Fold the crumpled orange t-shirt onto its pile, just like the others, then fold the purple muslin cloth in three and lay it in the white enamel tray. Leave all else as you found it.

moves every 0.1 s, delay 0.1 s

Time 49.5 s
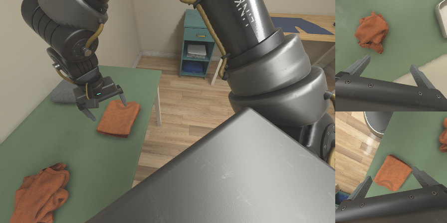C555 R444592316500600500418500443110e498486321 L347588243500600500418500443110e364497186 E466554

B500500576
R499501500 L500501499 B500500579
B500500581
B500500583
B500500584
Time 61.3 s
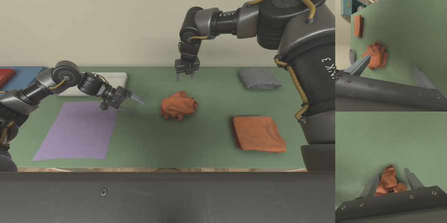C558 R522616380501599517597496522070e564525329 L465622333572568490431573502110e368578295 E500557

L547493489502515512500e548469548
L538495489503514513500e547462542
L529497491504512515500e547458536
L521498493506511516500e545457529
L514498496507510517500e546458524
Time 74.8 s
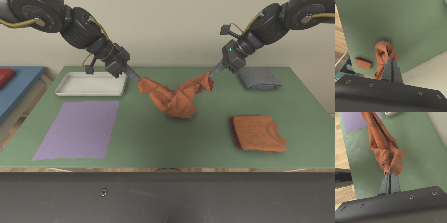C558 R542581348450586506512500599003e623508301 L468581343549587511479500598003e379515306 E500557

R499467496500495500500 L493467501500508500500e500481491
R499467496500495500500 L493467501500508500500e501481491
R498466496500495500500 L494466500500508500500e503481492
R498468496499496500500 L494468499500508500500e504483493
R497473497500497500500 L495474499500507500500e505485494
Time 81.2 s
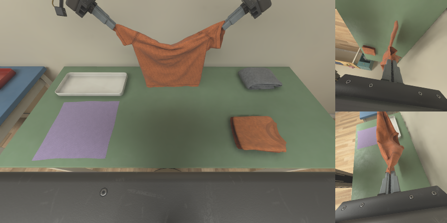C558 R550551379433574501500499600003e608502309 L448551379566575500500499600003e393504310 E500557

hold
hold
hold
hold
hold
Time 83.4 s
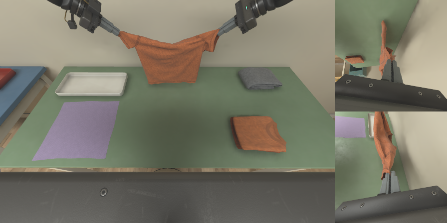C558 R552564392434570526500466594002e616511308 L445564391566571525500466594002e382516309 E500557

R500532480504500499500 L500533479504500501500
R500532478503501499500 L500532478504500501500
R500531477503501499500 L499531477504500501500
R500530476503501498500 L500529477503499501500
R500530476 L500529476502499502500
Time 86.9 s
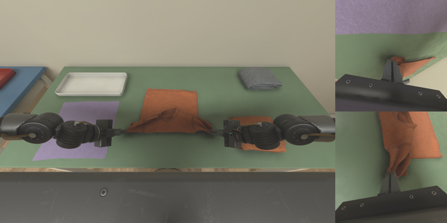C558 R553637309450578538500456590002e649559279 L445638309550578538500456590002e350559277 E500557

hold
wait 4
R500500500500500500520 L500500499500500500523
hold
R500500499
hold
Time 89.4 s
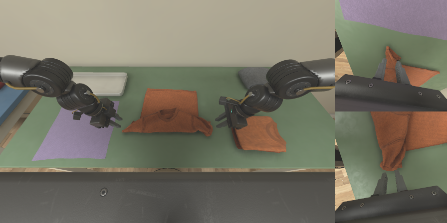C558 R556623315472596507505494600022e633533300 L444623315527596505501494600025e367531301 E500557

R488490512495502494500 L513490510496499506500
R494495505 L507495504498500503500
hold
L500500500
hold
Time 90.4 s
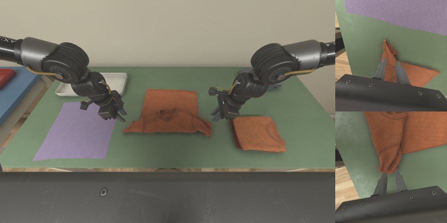C558 R552621320479598502507500600022e621527310 L448621319521598500500500600025e380524310 E500557

R500501500e499497504 Le501497505
Re499496504 L500501500e502496505
Re498496504 L500501500e502497505
Re498497504 Le501497504
Re499496504 Le501496504
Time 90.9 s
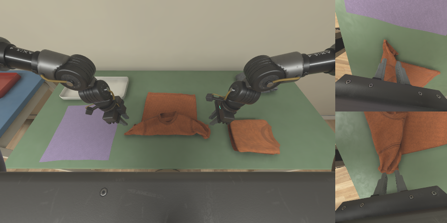C558 R552630320479598502507500600022e620534312 L448630319520598500500500600025e381531313 E500557

Re498496503 Le502496504
Re498496503 Le501496503
Re498496502 Le501496503
R500499500e499495502 L500499500e501495503
Re498495502 Le501495503
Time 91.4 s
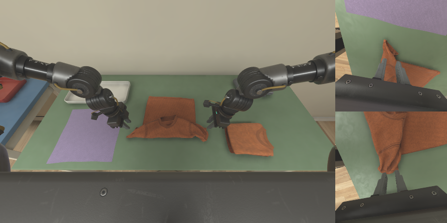C558 R552641320479598502507500600022e619542314 L448641319520598500500500600025e382539315 E500557

hold
Re499498501 Le501498501
hold
Re500497501 L500498501e500498500
Le500499500
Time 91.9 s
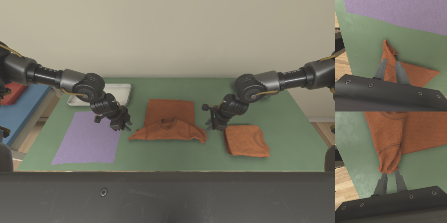C558 R552647320479598502507500600022e619546315 L448647319520598500500500600025e383544315 E500557

hold
hold
hold
R493499508497501499511 L507499506497498501507
R485500517493503498500 L514500513493496502500
R478502526490504498500 L520502519490494503500
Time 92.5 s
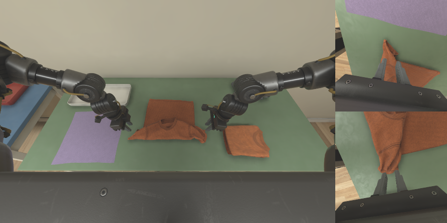C558 R551647321480598501508501600022e617546316 L449647320520598499499501600025e384544317 E500557

R474503529487505497500 L523504521488492503500
R474504526486506497500 L523504519487491503500
R476505520486506497500 L521505514486491504500
R480507514486506496500 L519506510486491504500
R483507511487505496500 L517507507487491504500
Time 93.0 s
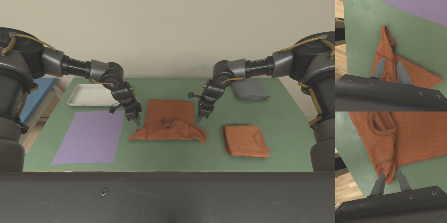C558 R539649333484597480517523596033e597548326 L460649329516597480485522596032e401546325 E500557

R486508507487505497500 L514508503487491504500
R489510503487505497500 L511510500487492503500
R492515497491504498500 L508515496491495502500
R495520493496502499500 L506519493496497501500e512515502
R496523490 L504522490e507514500
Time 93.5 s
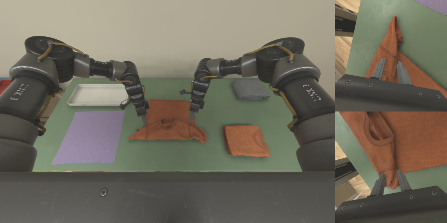C558 R532654336487591460527542587033e580554330 L467654330515591461470542586032e414553328 E500557

R497523489 L503522489
R498520490 L503521490500500500500
R498517492 L502517492
R498511495 L501511496
R499507497 L501507497
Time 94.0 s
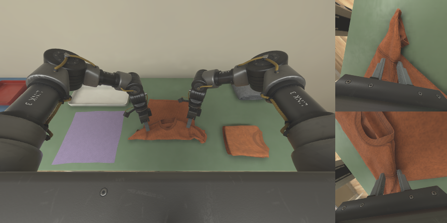C558 R530666331487590460528543586033e578563329 L469665325515591460469542585032e417562328 E500557

L501503498
R500501499
hold
hold
hold
hold
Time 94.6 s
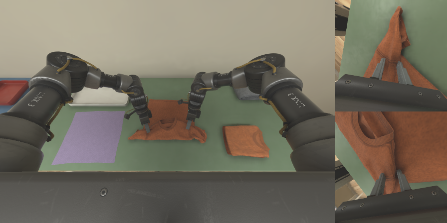C558 R530668330487591460528542586033e578565329 L469667324515591460469542585032e418563328 E500557

R500500500500500500497 L499500500500500500497
hold
L500500500
R500500499500500500497 L500500500500500500497
hold
R500500500500500500497 L500500500500500500497
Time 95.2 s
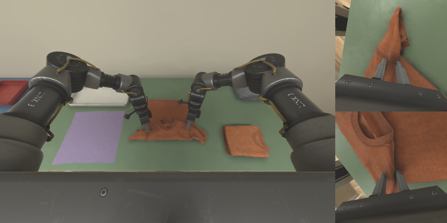C558 R530668330487591460528542586027e578565329 L469667325515591460469542585027e417563328 E500557

hold
R500500500500500500497 L500500500500500500497
hold
R500500500500500500497 L500500499500500500497
hold
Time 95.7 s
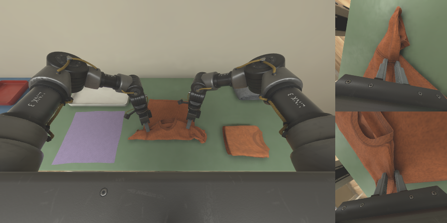C558 R530668330487591460528542586018e578565329 L469667325515591460469542585018e417563328 E500557

R500499499500500500497 L500500500500500500497
hold
R500500500500500500497 L500500500500500500497
hold
R500500500500500500497 L500499500500500500497
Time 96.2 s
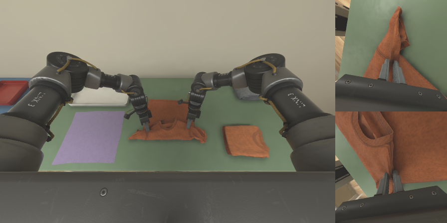C558 R530668330487591460528542586013e578565329 L469668325515591460469542585012e417563328 E500557

hold
R500500500500500500497 L500500500500500500497
hold
hold
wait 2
L500500500500500500496
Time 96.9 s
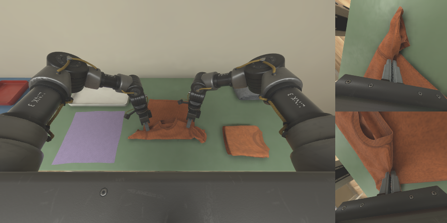C558 R530668331487590460528543586004e578565329 L469668325515591460469542585002e417563328 E500557

hold
hold
R500501500 L500501499500500500508
hold
hold
L500500500500500500508
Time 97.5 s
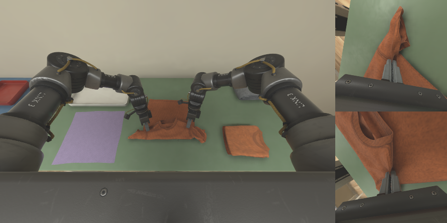C558 R530668331487590460528543586004e578565329 L469668324515591460469542585002e418564328 E500557

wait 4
R501495499501499499500 L500495500502502501490
R502489499503498499500 L500489500503504501500
R502482499505496499500 L499482500505507501500
R503478499506495499500 L499478499505508501500
R502474498506495498500 L499474500506509502500
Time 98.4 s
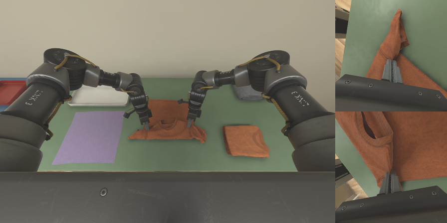C558 R531664330489592463526539588004e580561329 L469664324512592463473539588002e417560328 E500557

R501472497506495498500 L499473500506509502500
R500468497507494498500 L500469501507509501500e501468502
R501465497508493498500 L500466502508509501500
R500459496509493499500 L500459502509509501500
R500456495509493499500e503461497 L501457502509509501500
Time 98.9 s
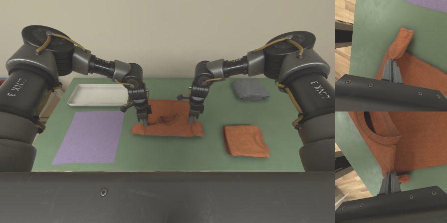C558 R531648329495596474517527595004e583547330 L468649325504596474487527595002e417544329 E500557

R500459494509493499500 L500459502509509501500
R499466493509493498500 L500466502509509501500
R499480491508493499500 L500479501509508500500
R499493488508494499500 L500493498509506500500
R500505481508495500500 L499506490509505500500
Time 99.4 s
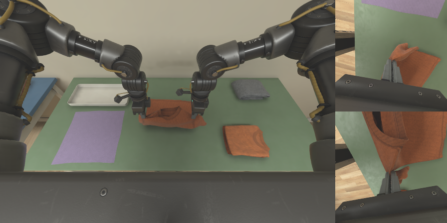C558 R531630326499599490505510599004e585531329 L468630326500599490502510599002e416528327 E500557

R499513476508496500500 L499514482509504500500e506506503
R499520469508496500500 L499520473509504499500e511512504
R498523467509496500500 L499523469509504499500
R499526467509496500500 L499525468508504499500
R499525471508496500500 L498524471508504499500
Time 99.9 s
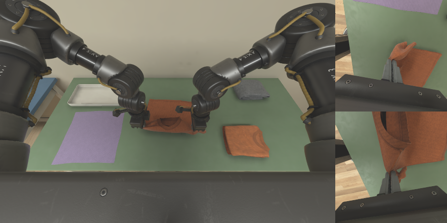C558 R531637313499600505497495600004e578537330 L468638316501600506510494599002e421533329 E500557

R498524473507496500500 L499524474507504499500
R499523477505497500500 L499524478505503500500
R499524479504497500500 L499524480504503500500
R500525480504497500500 L499525481504503499500
R500525481504497500500e467529495 L499525483505503499500
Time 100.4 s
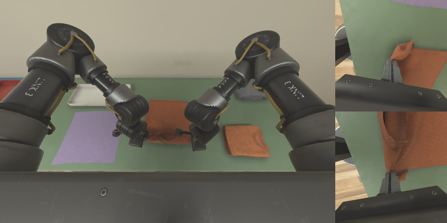C558 R530650300498599516491484598004e563552332 L468650303503599516516483597002e432548331 E500557

R499523483504498500500e467529492 L498524484504503500500
R499521484504498500500e468529490 L499521484504502500500
R499518484503498500500e471526490 L499518486503502500500
R500516485502498500500 L500515487502501500500
R500513487 L500513488
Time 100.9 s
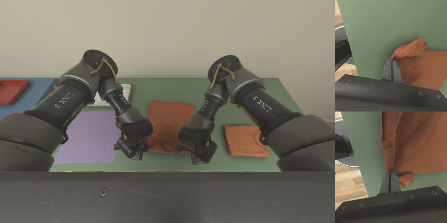C558 R530662291497597523487477596004e547567328 L467662295505597523520477595002e442564329 E500557

R500510490 L499510491
R499506494 L500506494
R500503496
hold
hold
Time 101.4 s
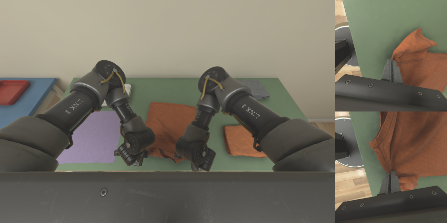C558 R530666286497597524486476596004e541574325 L467666291505597524520476595002e446570327 E500557

hold
hold
hold
hold
R500500500500500500526 L500500500500500500528
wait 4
